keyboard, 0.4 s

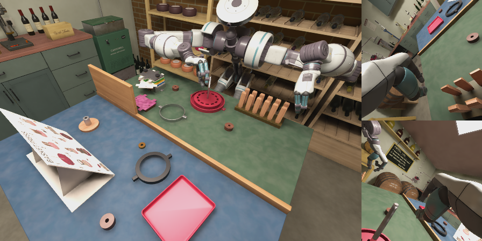R 129 466 811, 23 71 -67, 22 -71 -67, 17, tips 22 30 153, 23 81 153, 8 54 91. L 555 498 634, 20 96 -20, 52 7 85, 5, tips 22 -37 152, 25 -71 153, 8 -54 92. Base. Camera 660, 1 67 74, 100 -1 0

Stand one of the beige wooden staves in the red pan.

R> z6 thumb 0 -4 1 index -1 7 1 middle 0 0 2 L> x5 thumb 0 -2 0 index 0 0 1 B -12 -42 0.1
